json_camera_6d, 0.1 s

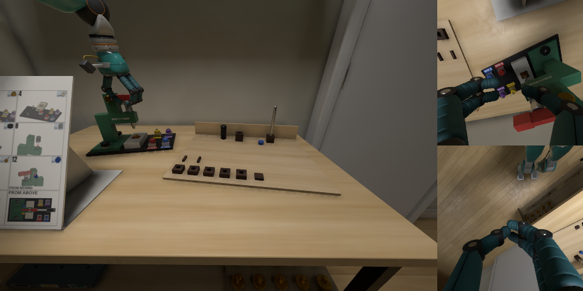R 352 -28 -98, 0 90 44, -80 -27 54, 0, tips 0 -7 145, 12 3 146, -12 3 146. L -301 -134 477, 1 83 55, -95 -16 26, 33, tips 0 26 131, 12 -24 131, -12 -24 131. Base. Head 37 26. Camera 268, 0 -90 -44
{"right": {"position": [0.352, -0.028, -0.098], "rotation": [-0.599, 0.352, -0.720, -0.801, -0.268, 0.535], "gripper": 0.000, "thumb": [0.000, -0.007, 0.145], "index": [0.012, 0.003, 0.146], "middle": [-0.012, 0.003, 0.146]}, "left": {"position": [-0.301, -0.134, 0.477], "rotation": [-0.308, 0.528, -0.792, -0.951, -0.159, 0.264], "gripper": 0.033, "thumb": [0.000, 0.026, 0.131], "index": [0.012, -0.024, 0.131], "middle": [-0.012, -0.024, 0.131]}, "base": [0.000, 0.000, 0.000], "head": [0.644, 0.454]}

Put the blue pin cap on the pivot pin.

{"right": {"position": [0.352, -0.028, -0.099], "rotation": [-0.599, 0.352, -0.719, -0.801, -0.268, 0.535], "gripper": 0.000, "thumb": [0.000, -0.006, 0.145], "index": [0.012, 0.002, 0.146], "middle": [-0.012, 0.002, 0.146]}, "left": {"position": [-0.257, -0.125, 0.484], "rotation": [-0.574, 0.518, -0.634, -0.818, -0.335, 0.467], "gripper": 0.034, "thumb": [0.000, 0.026, 0.130], "index": [0.012, -0.025, 0.131], "middle": [-0.012, -0.025, 0.131]}, "base": [0.000, 0.000, 0.000], "head": [0.644, 0.454]}
